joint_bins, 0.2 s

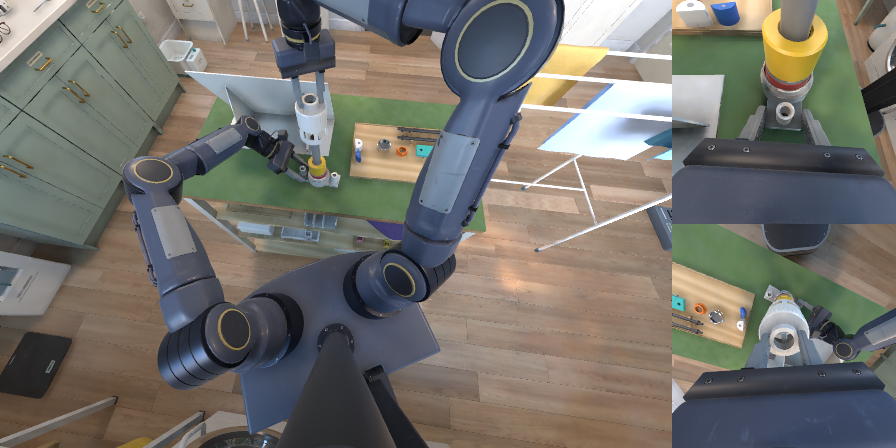R joints -15 28 11 73 -23 89 -153, 490 -122 326, -1 0 -100, 0 100 0, 39. L joints 5 81 37 56 -16 69 -101, 524 -72 18, -39 -59 -71, -83 55 0, 51. Torso joints 529. Base. Camera 28 -20 698, 36 -13 -92, -34 -94 0

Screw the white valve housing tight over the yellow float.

130 128 128 135 128 121 129 1 128 128 128 128 128 128 128 96 128 128 128 128
